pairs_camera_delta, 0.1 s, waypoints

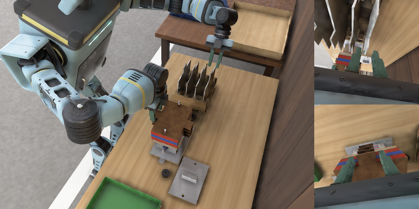R -4 33 1072, 1 65 76, 41 -70 59, 55. L 254 -179 1197, -19 92 33, 91 29 -28, 24. Base. Camera 1005, -2 -64 -77

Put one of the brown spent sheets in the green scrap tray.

R: position x=+0 y=+0 z=+0 rotation rx=+0.2 ry=-0.2 rz=+0.2 grip=-9 | L: position x=+0 y=+0 z=+0 rotation rx=+0.0 ry=+0.5 rz=-0.1 | base forward=+0 left=+0 turn_left=+0.0
